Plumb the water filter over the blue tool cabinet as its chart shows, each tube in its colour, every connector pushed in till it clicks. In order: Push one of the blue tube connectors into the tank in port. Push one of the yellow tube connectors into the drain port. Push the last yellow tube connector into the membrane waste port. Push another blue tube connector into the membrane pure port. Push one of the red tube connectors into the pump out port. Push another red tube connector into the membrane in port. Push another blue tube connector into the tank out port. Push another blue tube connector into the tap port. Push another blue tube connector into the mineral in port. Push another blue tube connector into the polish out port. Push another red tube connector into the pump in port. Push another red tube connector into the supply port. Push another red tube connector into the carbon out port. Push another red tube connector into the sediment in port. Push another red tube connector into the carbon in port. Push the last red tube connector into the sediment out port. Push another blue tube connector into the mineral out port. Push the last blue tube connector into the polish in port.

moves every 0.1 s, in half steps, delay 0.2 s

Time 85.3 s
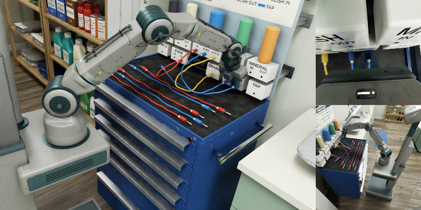C530 R594636533536588533568500427014e500559474

hold
hold
R500498506504500498515
R500496504
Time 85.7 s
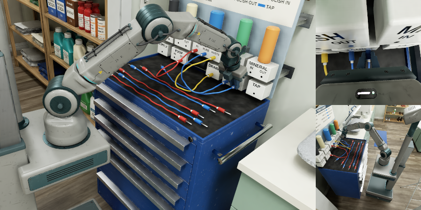C530 R594636533537587533568499426014e499558474

R496490500
R491482489500500500500
R483466481500502500500
R476460478500506500500
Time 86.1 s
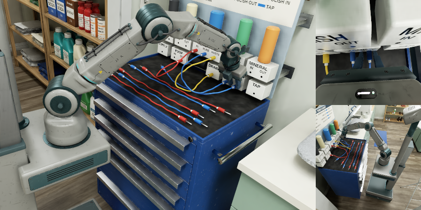C530 R594635533537586534568500426029e498556473

R472466472500516500500
R470480470500524500500
R470492472500532500500
R470498472500536500500
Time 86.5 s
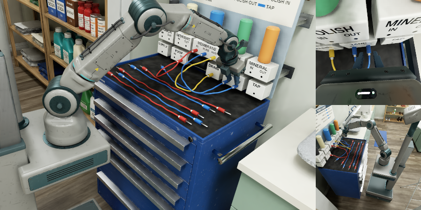C530 R589628528540586531562500421029e490548472

R470502470500538500500
R470502470498540502500
R470502470498540502500
R470502472500540500500
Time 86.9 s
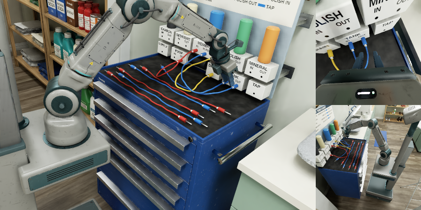C530 R582628521547586518536500407029e481542477

R472502470500538500500
R472502472498538500500
R474502472498540500500
R472504472500540500500
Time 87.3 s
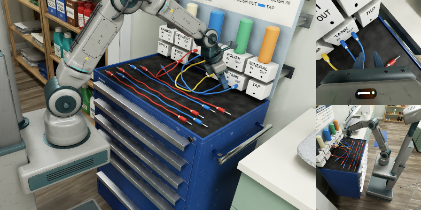C530 R576628515550586504508500400029e473539483

R472502470500538500500
R474502470500538500500
R474504472498540500500
R474504472500540502500
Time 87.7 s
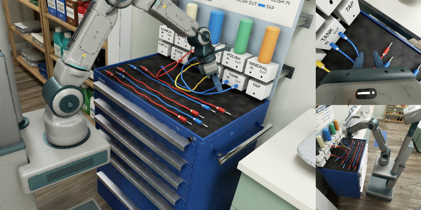C530 R570628510550586492483500401029e467537488

R474504472500538502500
R474504470500538500500
R474506472498538500500
R476508472498540500500
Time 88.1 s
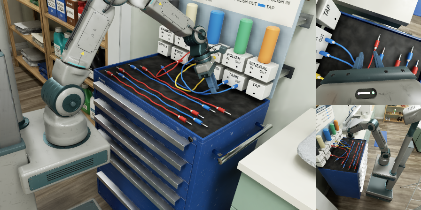C530 R565629504545587478456500410029e464537492

R478510472500538500500
R480510475500534500500
R485510483500524500500
R491508489500516500500
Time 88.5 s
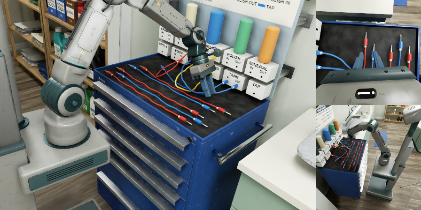C530 R560631498537587467433500425029e464538495

R496506494500508502500
hold
hold
hold
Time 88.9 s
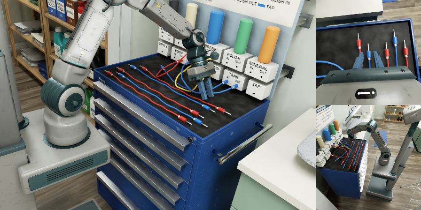C530 R558632496533587463426500433029e464539496

R502510498
R502522498500500498500
R502536498
R502540498
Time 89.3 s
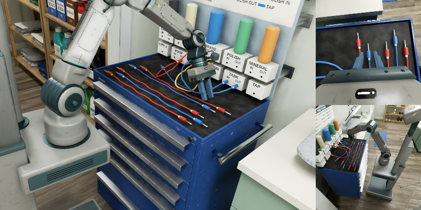C530 R558635496534587463426500433029e465540497

R500540498
R500532500
R500520500
R500512500
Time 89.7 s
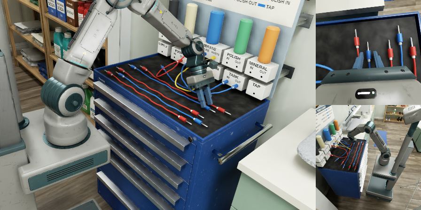C530 R558642495534586463426500433029e468542500

hold
hold
R500502500500500500471
hold
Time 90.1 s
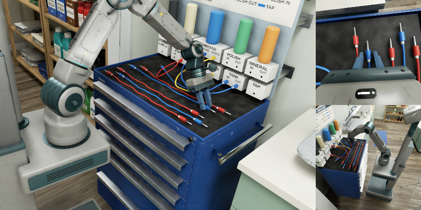C530 R558644495534586463426500433029e468543501

hold
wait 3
R502494500
R502484500
R502472500500492500500
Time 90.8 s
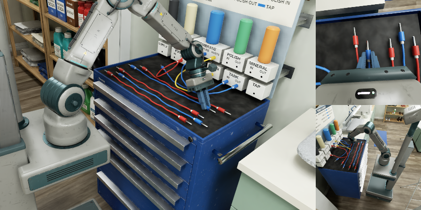C530 R558643495534586463426500433014e468543500

R502464500500484500500
R504462500500474500500
R506464500500468500500
R510470501500462500500
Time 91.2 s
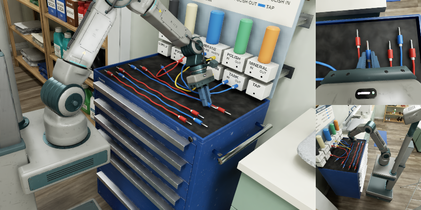C530 R559637495538586467434500425014e465539496

R516476503500460500500
R524486504500460502500
R529494506502462502500
R533500509502462500500
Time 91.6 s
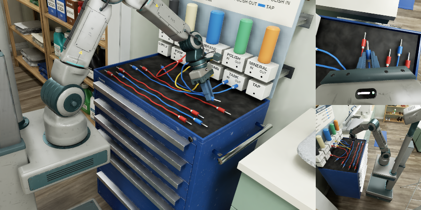C530 R562632496545586477454500411014e463536488

R535500509500460500500
R537500509500460500500
R539500509502460500500
R537500507502460500500
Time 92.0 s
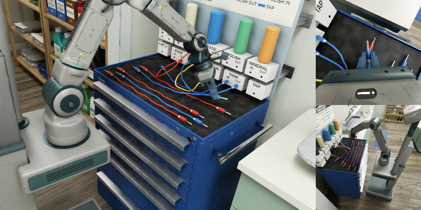C530 R568632498548587490481500402014e468536483

R537500509500460500500
R537500509500460500500
R539500509500460500500
R539500507500460500500
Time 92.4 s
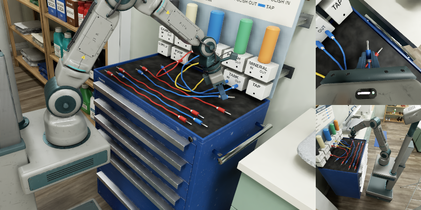C530 R576632500549587505509500400014e475538475

R537500509500460500500
R537502509502460500500e548528446
R539506509502460500500e550534448
R539508509500460500500e551540454
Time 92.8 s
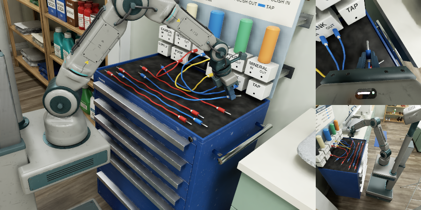C530 R585632502545587520541500409014e484543465

R537510511500462500500
R537510513500470500500
R535508515500478500500
R527506518500488500500
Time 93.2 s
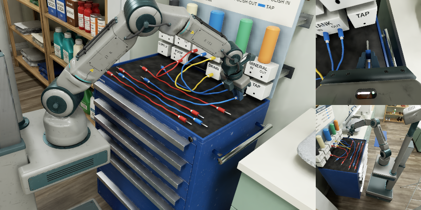C530 R593634504538587531563500422014e494551457

R517504515
R509502509
hold
R500500500500498500500
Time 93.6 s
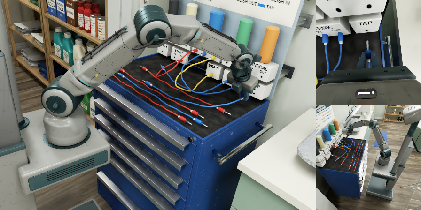C530 R598635507536587533567500426014e499556458

hold
hold
hold
R511500511
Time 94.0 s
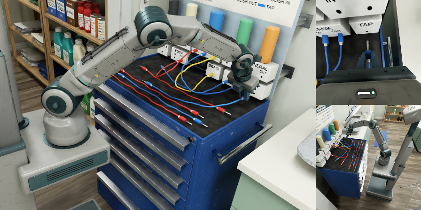C530 R598635507536587533568500426014e499556458

R522500522
R524504524
R519506519
R515506513
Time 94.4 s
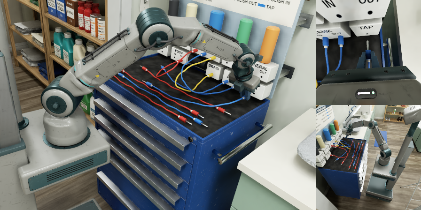C530 R601635510536587533568500427014e502559460

R517506515
R524502520
R528496528
R533500534
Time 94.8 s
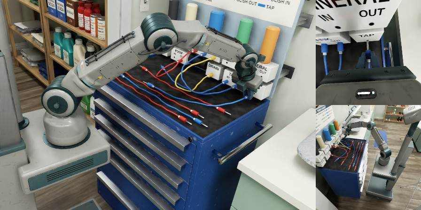C530 R604636512536587533568500426015e505563463

R531500532
R526500526
R517500519
R507498510
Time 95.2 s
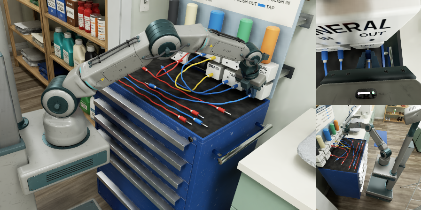C530 R609636517535588533568501427015e508569467

R500500506
hold
R500498506502500498500
R500498506
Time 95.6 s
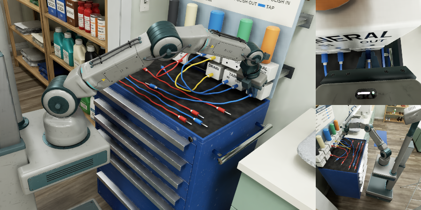C530 R609636517536588532567500426014e508568467

hold
R500498506502500500515
R500498504
R498500498
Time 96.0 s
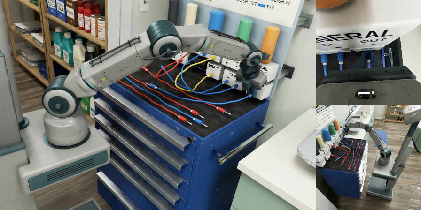C530 R609636518536587533567500426030e508568467

R495492490
R489480491
R479462492500498500500
R467450494500494498500
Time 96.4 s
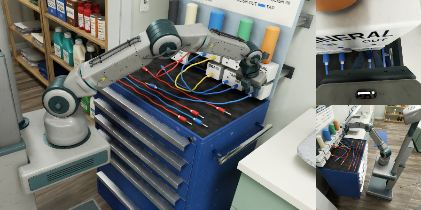C530 R608633517536587533568501426029e507566466

R451448512500488500500
R436452533500482500500
R426456552500476500500
R420456558500474500500
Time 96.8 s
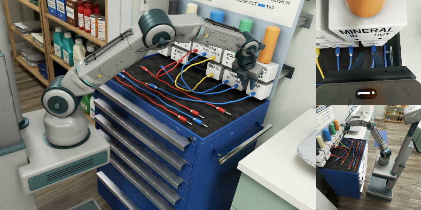C530 R597623520533587537574500433029e499557464

R418458560500474500500
R419460564500472500500
R419460564500472502500
R419460564500472502500
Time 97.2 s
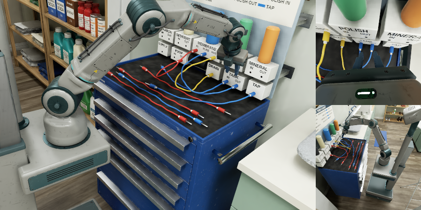C530 R580614534526587542586500449029e491548465

R419466564500472500500
R417472567500472500500
R415484567500474502500
R415492569502474502500e485490507
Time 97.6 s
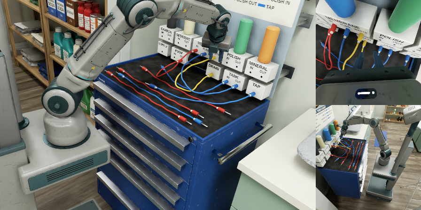C530 R563608547516587546594500467029e485544467

R415500569502472500500e489494509
R415500567500472500500e491494515
R415502569500474500500
R415508569500474500500
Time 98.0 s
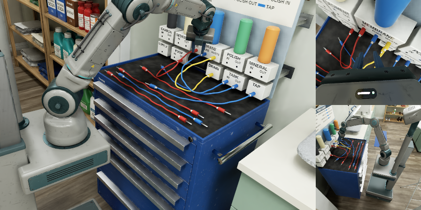C530 R547607560508587549599500484029e482542469

R419522566500472500500
R425536562500472502500
R430554558500474502500
R438568551502474500500
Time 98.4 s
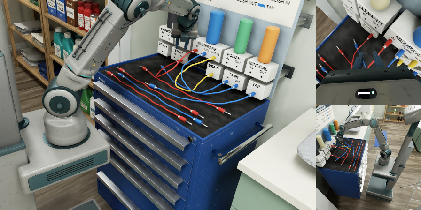C530 R530612574498587549600500503029e482542475

R447578544502474500500
R459578535500476500500
R470562526500482500500
R481542516500488500500
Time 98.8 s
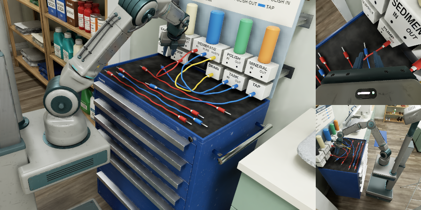C530 R518629585488587548597500524029e488548481

R490520507
hold
hold
hold
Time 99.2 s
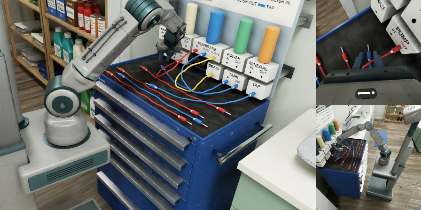C530 R516633586486587548596500527029e490551483

hold
R502510498500498500495
R502522496500494500500
R504536496502494500500
R504542498502494500500
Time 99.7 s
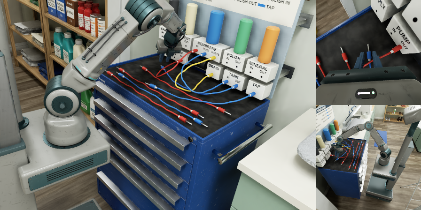C530 R516635586485587548596500529024e491552483

R502538500
R498530500
R498522500
R500516498
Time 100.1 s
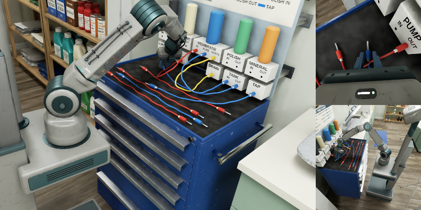C530 R516643585484586548595500531025e495555483

hold
hold
R500502500498500500475
hold
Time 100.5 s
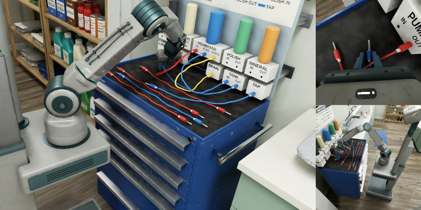C530 R517644585484586548595500532024e495556483

hold
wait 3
R500494498
R500482496500502500500
R495458488500506500500
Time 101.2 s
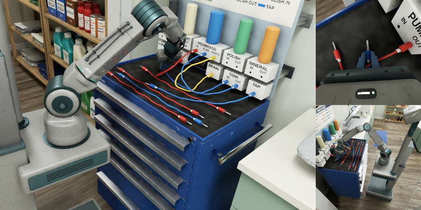C530 R517644585484587547595500532014e495556484

R492436479500510500500
R489418465498516500500
R484410451498520500500
R479410439496522500500
